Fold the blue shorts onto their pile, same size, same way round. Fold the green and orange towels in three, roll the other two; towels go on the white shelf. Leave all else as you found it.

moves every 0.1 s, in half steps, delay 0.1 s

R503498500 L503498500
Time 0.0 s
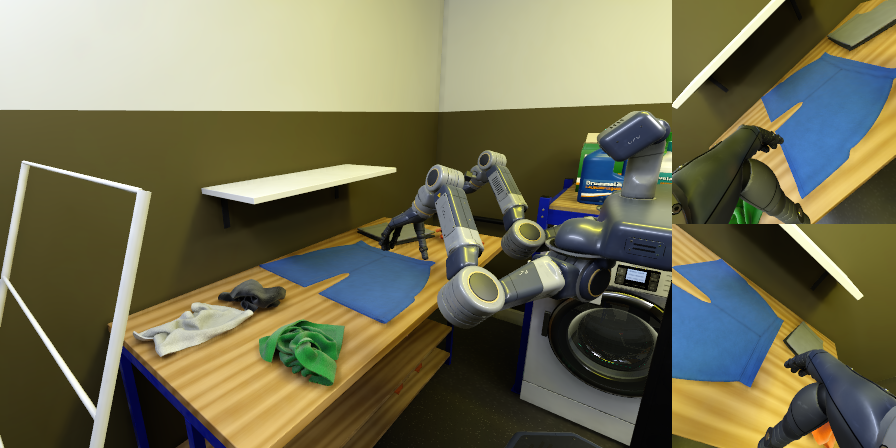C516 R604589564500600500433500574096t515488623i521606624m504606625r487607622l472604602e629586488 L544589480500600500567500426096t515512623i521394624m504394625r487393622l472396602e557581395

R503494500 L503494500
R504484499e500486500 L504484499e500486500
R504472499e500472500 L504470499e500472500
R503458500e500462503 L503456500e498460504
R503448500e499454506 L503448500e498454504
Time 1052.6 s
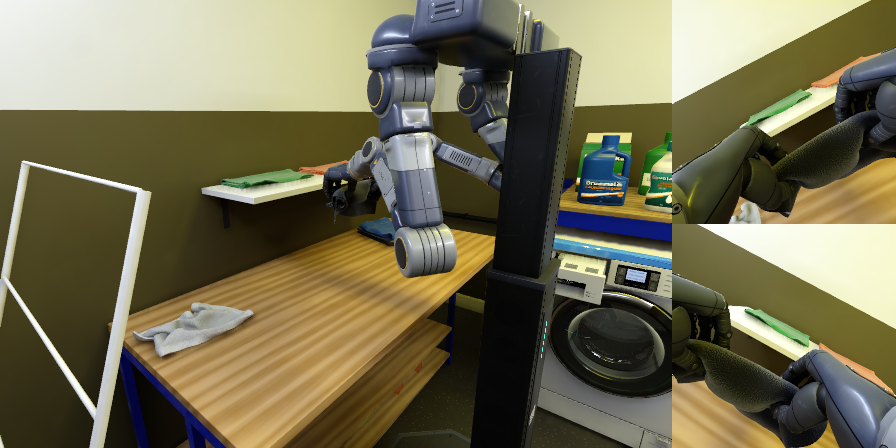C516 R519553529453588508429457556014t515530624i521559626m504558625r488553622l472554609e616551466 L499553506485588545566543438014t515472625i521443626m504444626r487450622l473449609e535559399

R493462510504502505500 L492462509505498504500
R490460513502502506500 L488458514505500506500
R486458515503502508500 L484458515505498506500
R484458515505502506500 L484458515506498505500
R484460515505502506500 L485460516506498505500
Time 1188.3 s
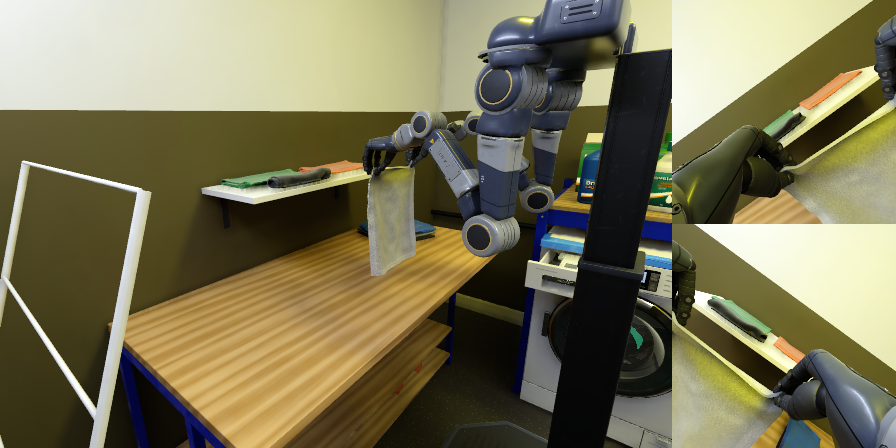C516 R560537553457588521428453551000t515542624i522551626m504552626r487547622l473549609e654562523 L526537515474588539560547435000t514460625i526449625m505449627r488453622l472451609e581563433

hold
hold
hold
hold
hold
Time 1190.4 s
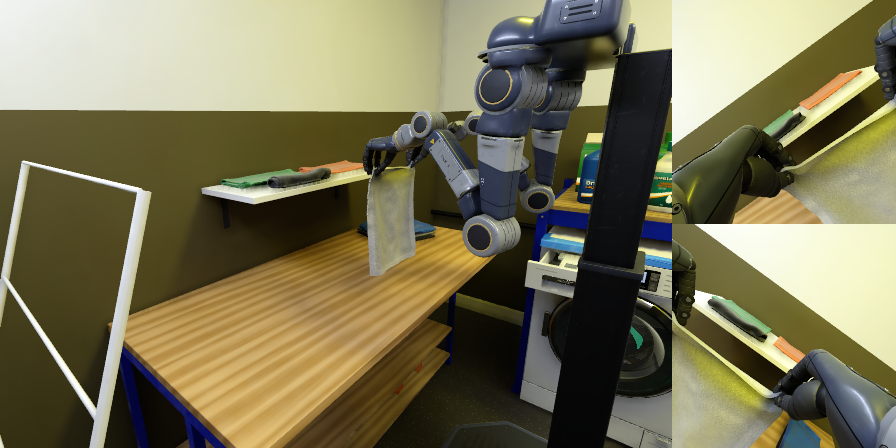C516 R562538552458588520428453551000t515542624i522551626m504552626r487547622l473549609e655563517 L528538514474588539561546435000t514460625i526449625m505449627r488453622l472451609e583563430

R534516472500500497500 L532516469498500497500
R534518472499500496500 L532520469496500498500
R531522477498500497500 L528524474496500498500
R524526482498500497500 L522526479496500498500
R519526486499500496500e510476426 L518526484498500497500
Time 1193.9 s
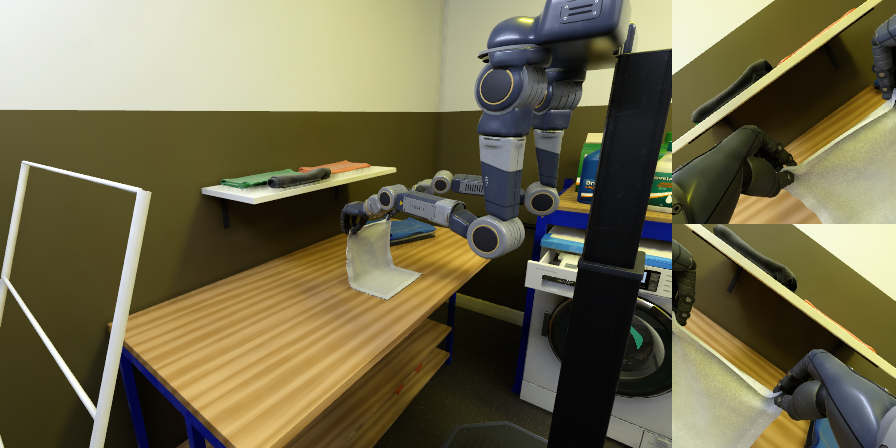C516 R542590569461590518426458552000t515542624i522551626m504552626r487547622l473549609e654563519 L508590531477590536561542433000t514460625i526449625m505449627r488453622l472451609e582563432

R484524519501502502500e493494540 L478524511501498502500
R486522518e491494532 L481522511
R488518514 L484518509
R492512513501500502500 L488514504
L493506500501500502500
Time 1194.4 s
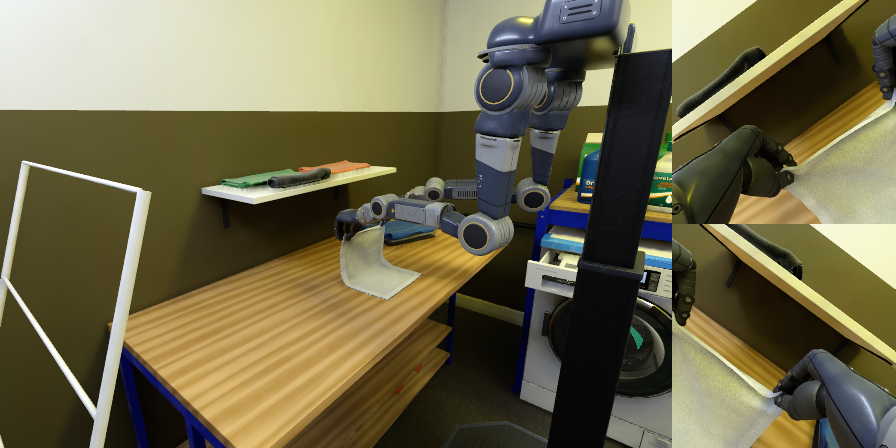C516 R537596573460590519426457552000t515542624i522551626m504552626r487547622l473549609e652562526 L504596535477590537561543434000t514460625i526449625m505449627r488453622l472451609e578563436

L498500497
hold
hold
R502498503
hold
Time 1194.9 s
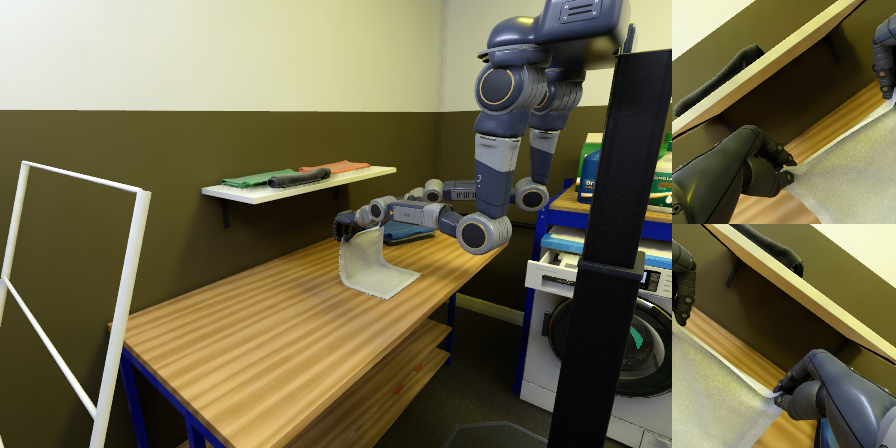C516 R537596574460590519427456552000t515542624i522551626m504552626r487547622l473549609e652562526 L503596535476590537561544434000t514460625i526449625m505449627r488453622l472451609e578563436

hold
hold
Re499508506 Le500508503
Re499514506 Le500514503
Re499516506 Le497518502
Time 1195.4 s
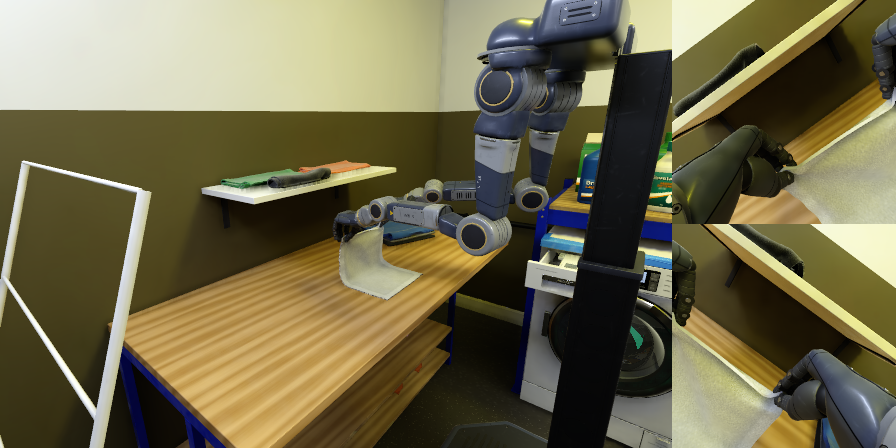C516 R537596574460590519427456552000t515542624i522551626m504552626r487547622l473549609e652563526 L503596535476590537561544434000t514460625i526449625m505449627r488453622l472451609e578565436

Re499518508 L498496497e497520502
Re499522508 Le498524504
R504496502e499524508 Le498526504
Re498528511 Le497530502
Re497530512 Le495532504
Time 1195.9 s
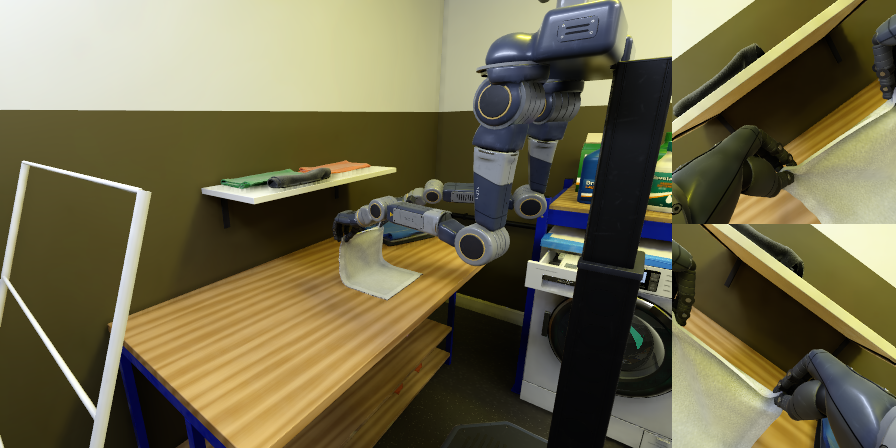C516 R537596574460589519427456552000t515542624i522551626m504552626r487547622l473549609e652570527 L503596535476590537561544434000t514460625i526449625m505449627r488453622l472451609e578571437

Re497532512 L499496496e495536506
Re496534515 Le495538506
Re496536518 Le493540508
Re494536519 Le493540510
Re493536520 Le491540512
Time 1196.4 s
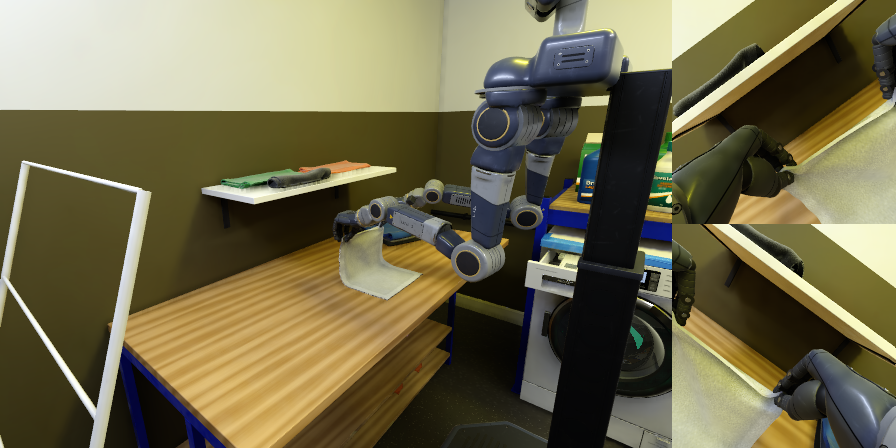C516 R537596574460590519427456552000t515542624i522551626m504552626r487547622l473549609e651580531 L503596535476590537561544434000t514460625i526449625m505449627r488453622l472451609e577582438

R502494503e491534522 Le491540512
Re491534522 Le490538513
Re492532523 Le488538514
Re491532524 Le488538514
Re489532526 Le486538515
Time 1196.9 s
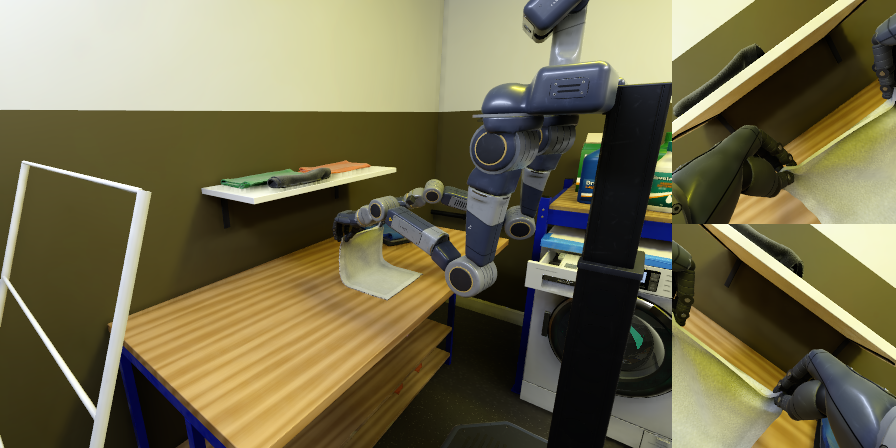C516 R537596574460590519427456552000t515542624i522551626m504552626r487547622l473549609e649590536 L503596535476590537561544434000t514460625i526449625m505449627r488453622l472451609e574593441

Re489530526 Le486538515
Re489530526 Le486536518
Re487528527 Le486536518
Re489528528 L499498496e484534519
R503498500e486526528 Le484534519
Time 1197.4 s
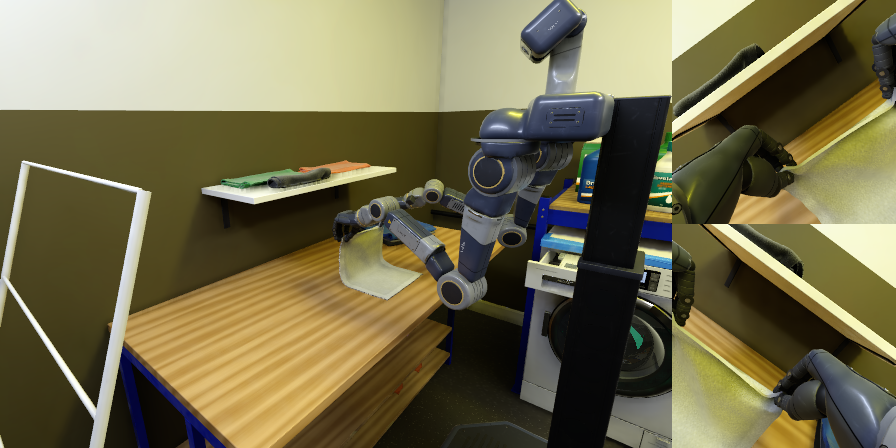C516 R537596574460589519427456552000t515542624i522551626m504552626r487547622l473549609e646598542 L503596535476590537561544434000t514460625i526449625m505449627r488453622l472451609e571603446

Re486524525 Le484530519
Re488518521 Le485524516
Re491514519 Le488520514
Re492512516 L499498496e490516513
R504498502e492510513 Le492514509
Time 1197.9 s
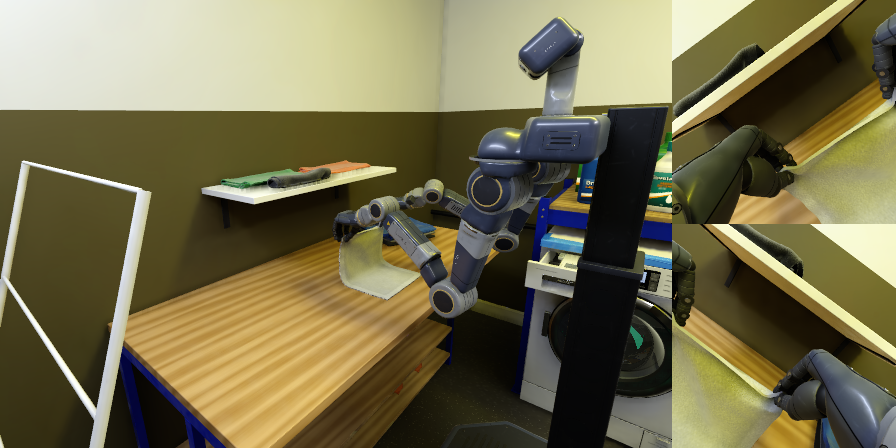C516 R537596574460589519427456552000t515542624i522551626m504552626r487547622l473549609e644604547 L503596535476590537561544434000t514460625i526449625m505449627r488453622l472451609e568610449

Re496506511
R503500500
hold
hold
L499500496
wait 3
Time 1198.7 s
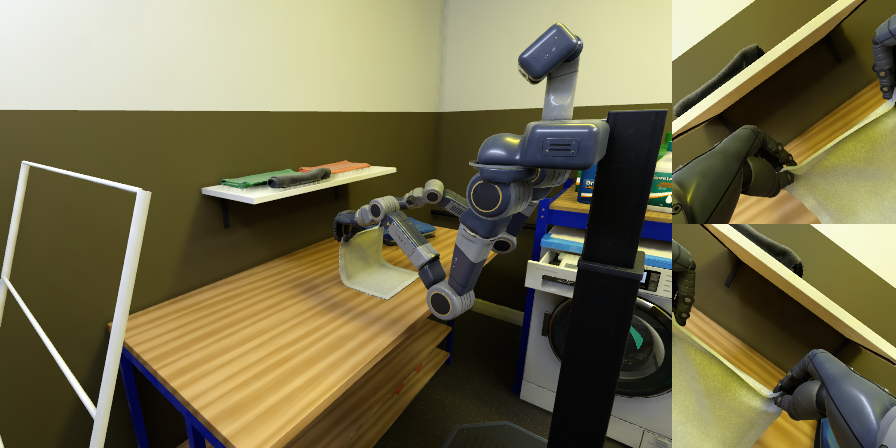C516 R537596574460589519427456552000t515542624i522551626m504552626r487547622l473549609e643605548 L503596535476590537561544434000t514460625i526449625m505449627r488453622l472451609e567611450

R507498500 L501500494 B501500500
R509498496 L506500491 B503500500
R512500493 L509498488 B506500500
R514500492 L509500486 B508500500
R517500490 L513500483 B510500499
R519500486 L517500480 B512500499
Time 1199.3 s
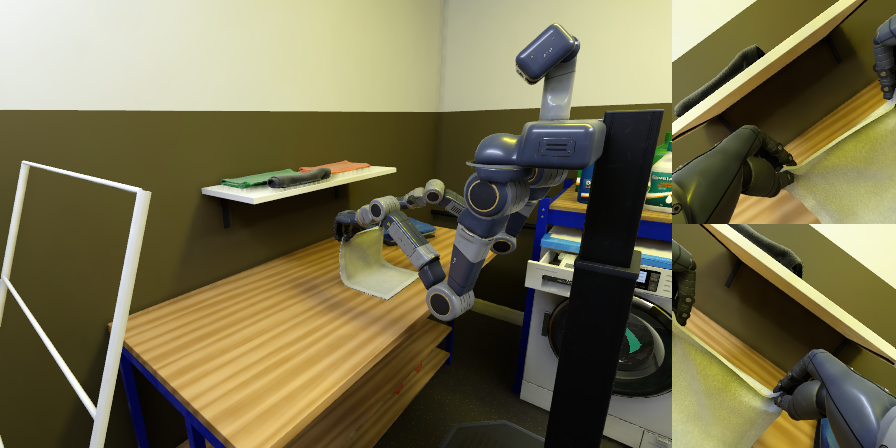C516 R537596574460589519427456552000t515542624i522551626m504552626r487547622l473549609e642606548 L503596535476590537561544434000t514460625i526449625m505449627r488453622l472451609e566612450

R523500483 L521498477 B514501500
R524500482 L521500477 B514501500
R526500481 L521500477 B514500499
R526498481 L522500476 B515500499
R527498483 L522498476 B515500499
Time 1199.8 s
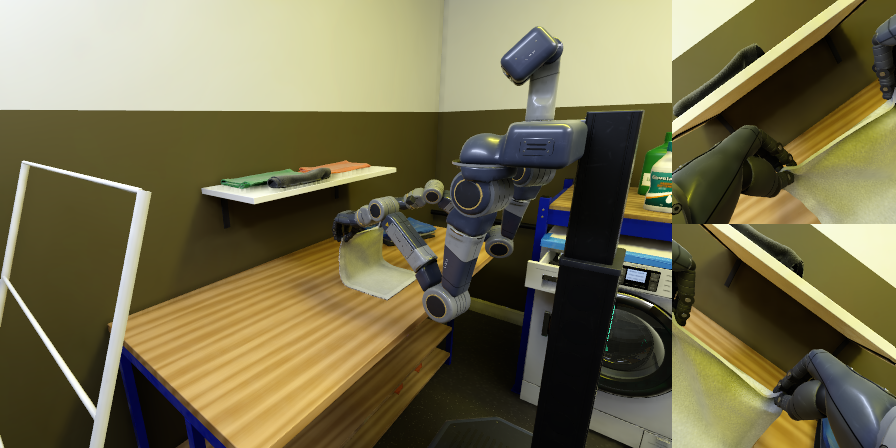C516 R537596574460589519427456552000t515542624i522551626m504552626r487547622l473549609e640609546 L503596535476590537561544434000t514460625i526449625m505449627r488453622l472451609e564614451

R525500484e510510487 L521500477 B514500500
R523500483e509510488 L519500479 B513500500
R521498485e508506484 L517498480 B512501500
R518498487e508504484 L516498481 B510501499
R516498491e505504486 L514500485 B508500499
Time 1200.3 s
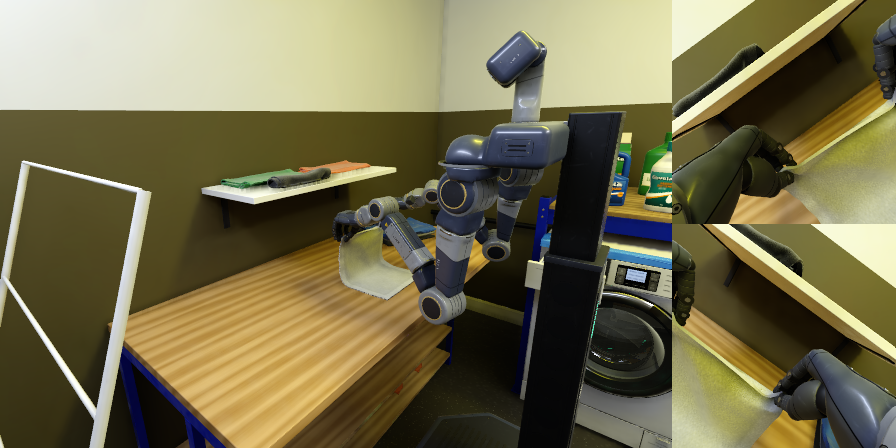C516 R537596574460589519427456552000t515542624i522551626m504552626r487547622l473549609e637612546 L503596535476590537561544434000t514460625i526449625m505449627r488453622l472451609e562615451

R512498493 L509498488 B506500500
R510498497 L507498492
hold
hold
hold
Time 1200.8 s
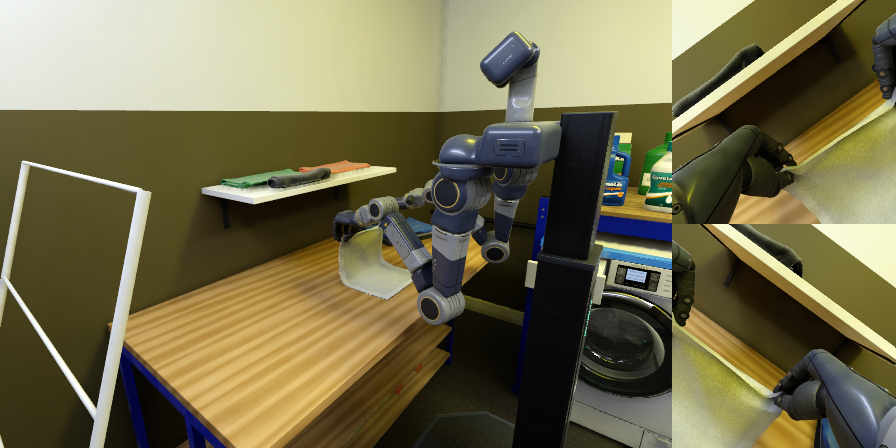C516 R537596574460589519427456552000t515542624i522551626m504552626r487547622l473549609e636613545 L503596535476590537561544434000t514460625i526449625m505449627r488453622l472451609e562615451

hold
hold
R502498499 L502500499
hold
hold
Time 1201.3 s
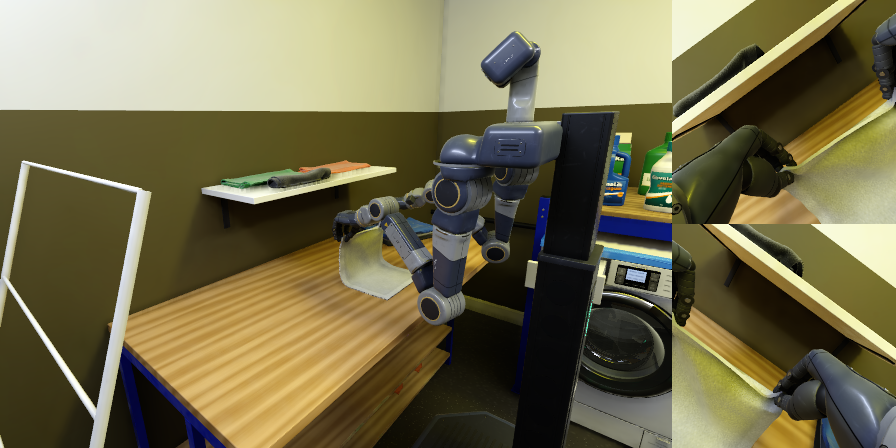C516 R537596574460590519427456552000t515542624i522551626m504552626r487547622l473549609e636613545 L503596535476590537561544434000t514460625i526449625m505449627r488453622l472451609e562615451

hold
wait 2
R497504502 L497502500
R495508506 L494506502
R492512509 L489510506
R488514511500498500500 L487514510
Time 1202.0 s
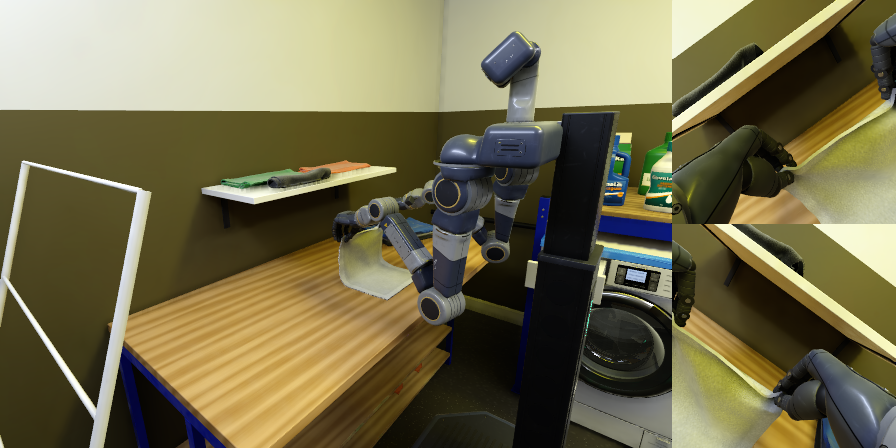C516 R536597575460590519427456552000t515542624i522551626m504552626r487547622l473549609e636613545 L502597536476590537561543434000t514460625i526449625m505449627r488453622l472451609e562615451

R485516514 L486516511
R485518516 L486518511500498500500
R485518514 L484518509
R485518514 L486518511
R485520514 L484518512
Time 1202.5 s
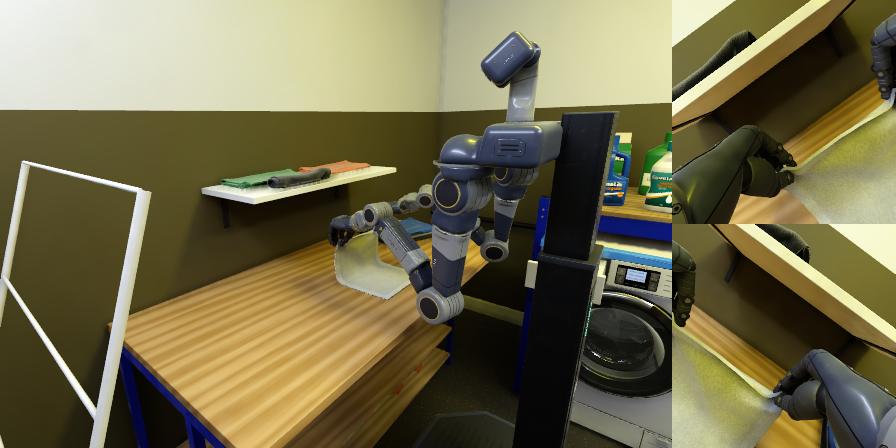C516 R531602578460590519426456552000t515542624i522551626m504552626r487547622l473549609e636612546 L498602540476590537562543434000t514460625i526449625m505449627r488453622l472451609e561615452

R485520514500498500500 L483520510
R484520515 L483520510501498502500
R484520515 L486518511
R485518514 L486518511
R485518514 L483520510
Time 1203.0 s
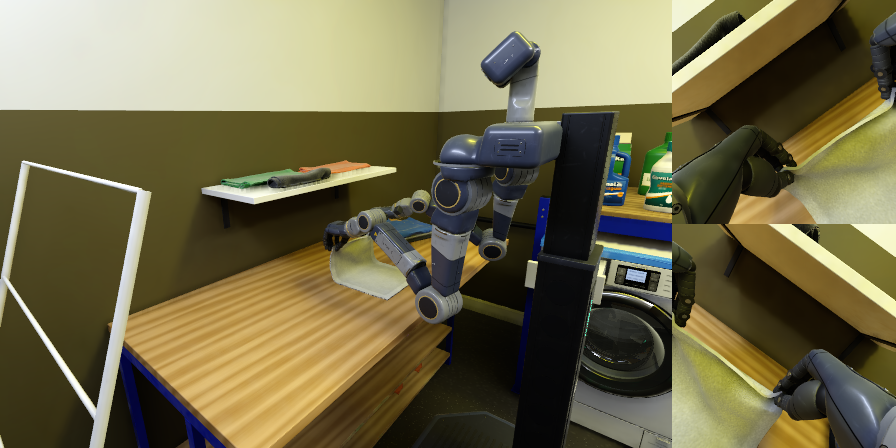C516 R527608582460590518426456551000t515542624i522551626m504552626r487547622l473549609e635611549 L494608543475590537562544435000t514460625i526449625m505449627r488453622l472451609e560615453

R485520514500498500500 L483520510
R485520514 L486518511500498500500
R486520515 L486518511
R486520515 L484520512
R485520514 L483520510
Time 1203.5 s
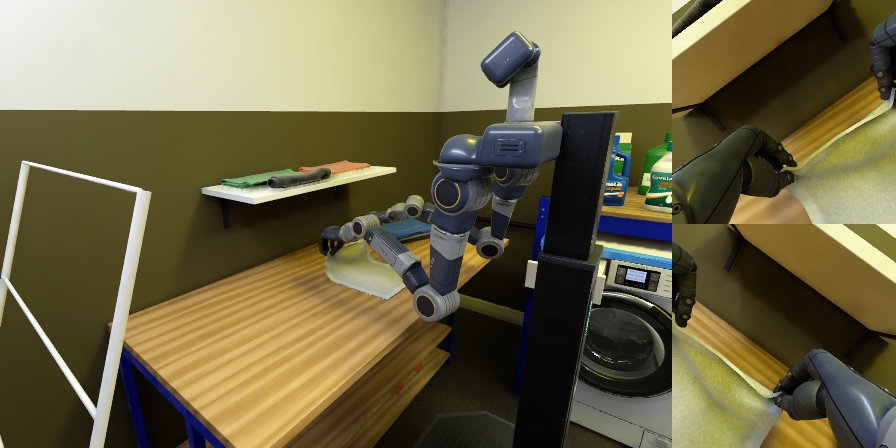C516 R522614586459590518425456550000t515542624i522551626m504552626r487547622l473549609e633610551 L490614547475590536563543435000t514460625i526449625m505449627r488453622l472451609e559615455

R485520514 L483520510
R484520515501500502500 L481520511503498500500
R482522516 L481522514
R483522517501500502500 L481522514502500503500
R483522517 L481522514
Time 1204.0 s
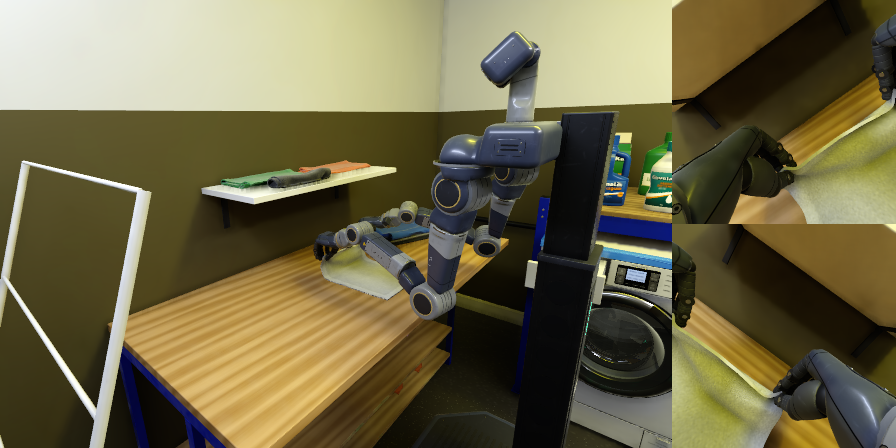C516 R517620591459589518425456550000t515542624i522551626m504552626r487547622l473549609e631609553 L484620551475589537563544436000t514460625i526449625m505449627r488453622l472451609e557614457

R485522514501500502500 L484522512
R487522512502500503500e496494511 L486520511501500502500
R492520509 L489518506502500503500
R496518505502502503500 L494518502504500502500
R505518496506502508500 L504518495508498507500
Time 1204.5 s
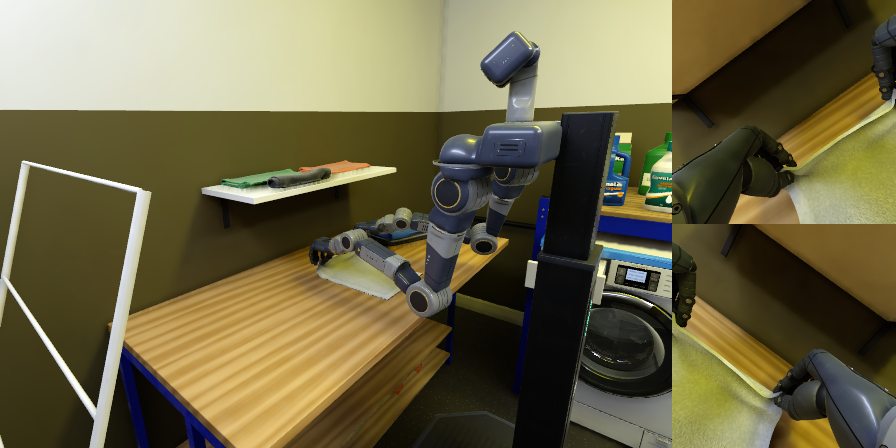C516 R513626594457588519426454549000t515542624i522551626m504552626r487547622l473549609e630609554 L480626555473588539562547437000t514460625i526449625m505449627r488453622l472451609e556614458

R514516489508502511500 L512516486511498512500
R521512485508502514500 L519514481513500510500
R524512482508500514500 L520512480512500509500
R524514482508500511500 L522514479510498510500
R523514481508502511500 L522514479510498510500
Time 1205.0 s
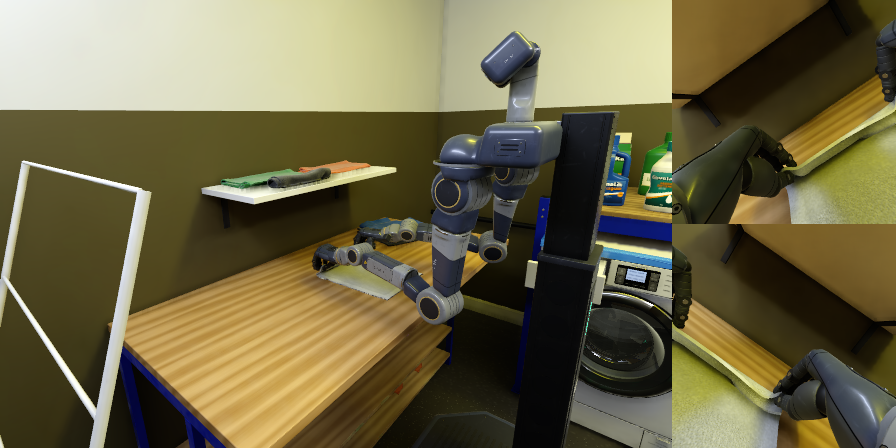C516 R517630591448581525433442546000t515542624i522551626m504551626r487547622l473549609e636614540 L484630552466581547558558442000t514460625i526449625m505449627r488453622l472451609e563615449

R521512482506502511500 L520512480509498508500
R519512486503500508500 L519512481508498507500
R517510490504500505500 L516510485
R511508492504502505500 L510508490502500503500
R506502495 L506504495
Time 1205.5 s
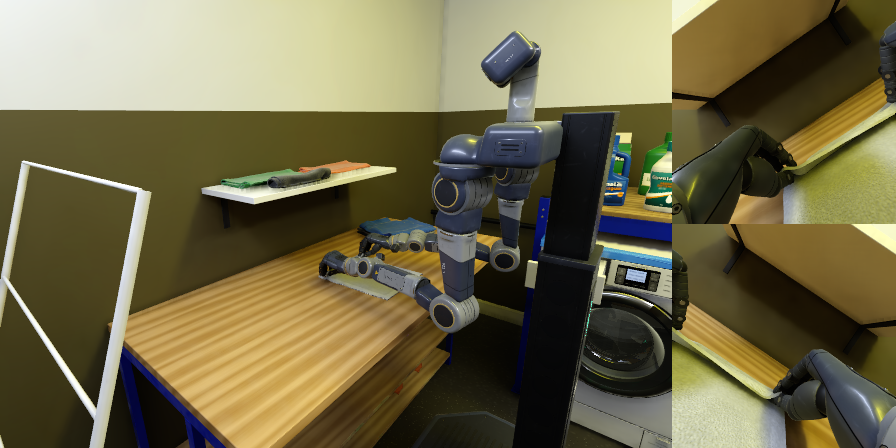C516 R521633587442576529438435544000t515542624i522551626m504551626r487547622l473549609e639615528 L489633547460576552555565447000t514460625i526449626m505449627r488453622l472451609e568616443

hold
hold
hold
R506498498499500498500t503524488i498484493m501493496r500502500l499502500 L502496496t504473488i494512495m500508495r499498500l500498500
R509496496498500497500t502508495i499498498m500503498r499511501l498509501 L507494492499500498500t502490495i495501498m499497498r499491500l499491501
